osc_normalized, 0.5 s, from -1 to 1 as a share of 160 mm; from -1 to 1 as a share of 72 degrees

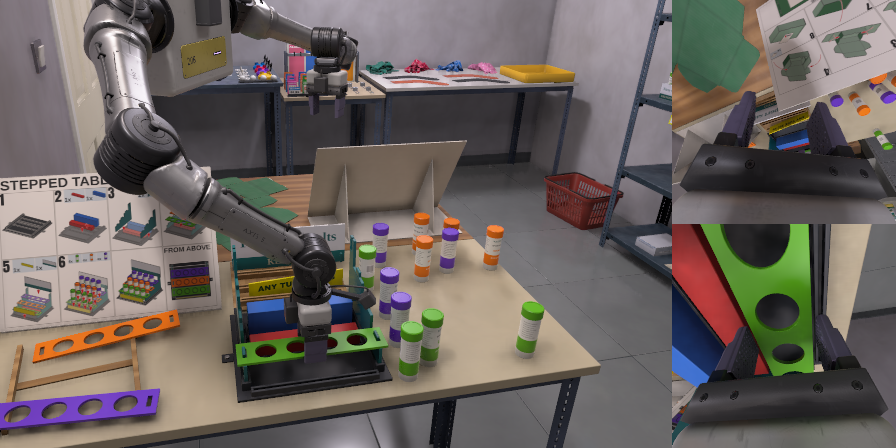R 486 -410 68, -1 1 -100, 48 -88 -1, 67. L 329 188 349, 0 0 -100, 99 -13 0, 60. Base. Camera 752 -1194 695, -25 87 -42, 96 28 2

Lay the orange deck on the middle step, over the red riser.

[-0.030, -0.002, 0.118, 0.000, 0.000, 0.000, -0.63, 0.000, 0.000, 0.000, 0.000, 0.000, 0.000, -0.27, 0.000, 0.000, 0.000]
